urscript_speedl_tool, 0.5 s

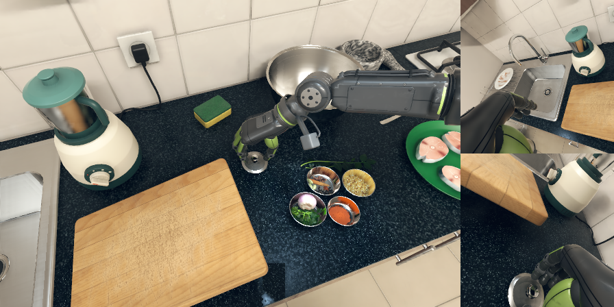R 50 543 374, 0 100 -1, -100 0 3, 36, tips 15 21 124, 21 71 125, 4 72 125, -13 75 121, -27 76 109. L -93 145 -34, 0 100 0, 89 0 -45, 96, tips 15 12 123, 21 -106 124, 4 -106 125, -13 -107 122, -28 -104 102. Camera 573, -2 82 58, 100 3 0

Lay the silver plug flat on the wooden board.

speedl(in_tool([0.000, 0.001, 0.002, 0.00, 0.00, 0.00]), a=5) # right
rq_move(184) # right
set_thumb([0.000, 0.000, 0.004]) # right
set_index([0.000, -0.003, 0.002]) # right
set_middle([0.000, -0.006, 0.002]) # right
set_ring([0.000, -0.010, 0.000]) # right
set_little([0.000, -0.007, -0.001]) # right
speedl(in_tool([0.000, 0.000, 0.000, 0.00, 0.00, 0.00]), a=5) # left
rq_move(0) # left
set_thumb([0.000, 0.000, 0.000]) # left
set_index([0.000, 0.000, 0.000]) # left
set_middle([0.000, 0.000, 0.000]) # left
set_ring([0.000, 0.000, 0.000]) # left
set_little([0.000, 0.000, 0.000]) # left
